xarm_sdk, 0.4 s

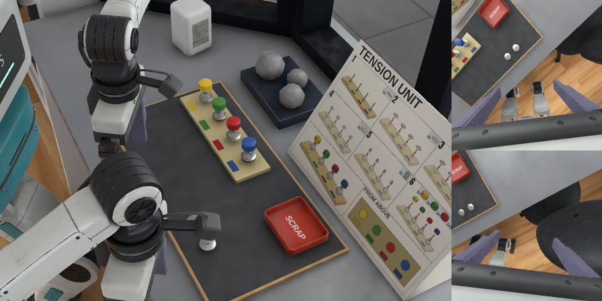R 461 -327 287, -1 1 -100, 0 -100 -1, 128. L 369 -62 268, 0 0 -100, 0 -100 0, 128. Base. Camera 624 -738 1066, -10 67 -73, 99 15 1
right.set_servo_cartesian([460.9, -327.1, 286.8, -179.7, 0.4, -0.1])
right.set_gripper_position(850)
left.set_servo_cartesian([368.8, -62.3, 268.1, -180.0, 0.2, 0.0])
left.set_gripper_position(850)
base.move(0.0, 0.0, 0.0)

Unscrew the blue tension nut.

right.set_servo_cartesian([459.8, -326.6, 287.6, -179.7, 0.3, -0.1])
left.set_servo_cartesian([367.2, -62.6, 268.9, -180.0, 0.0, 0.0])
base.move(13.5, -0.4, 0.8)
